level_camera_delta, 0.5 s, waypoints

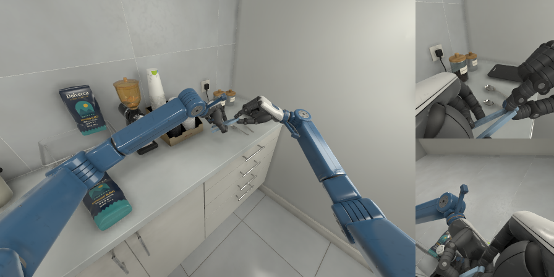R 149 393 689, -89 44 13, -44 -90 6, 0, tips 21 51 177, 23 79 179, 9 64 89, -14 61 79, -31 60 72. L 93 444 698, 53 85 5, -4 9 -99, 17, tips 24 -38 155, 24 -91 157, 9 -62 105, -14 -58 93, -30 -56 85. Camera 587, 0 60 80, 100 0 0

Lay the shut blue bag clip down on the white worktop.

R500500500t502509497i501491497m500500500r500500500l501500500 L500500500500500500492t501493500i500504500m500500500r500500499l500500499
